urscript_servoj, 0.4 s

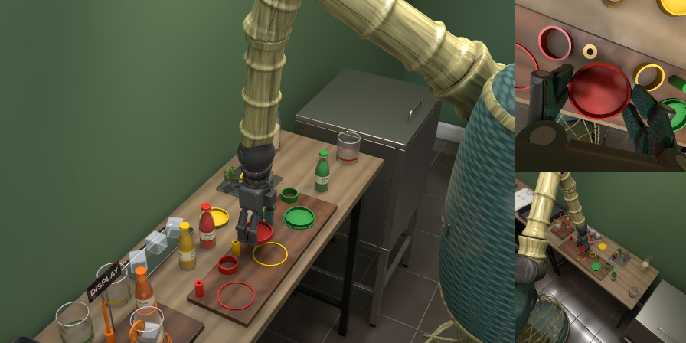R joints 129 -3 -10 124 60 -10 -42, 577 -288 936, 0 -1 -100, -37 -93 0, 80. Torso joints 792. Base. Camera 463 911 1946, 8 -82 -57, -100 -9 0
servoj([2.2428, -0.0468, -0.1725, 2.1566, 1.0479, -0.1830, -0.7316])
rq_move(74)
set_torso([0.792])
set_base([0.000, 0.000, 0.0000])

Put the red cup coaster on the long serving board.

servoj([2.2470, -0.2540, -0.0945, 2.1088, 1.0594, -0.2636, -0.4958])
rq_move(96)
set_torso([0.793])
set_base([0.000, 0.000, 0.0003])
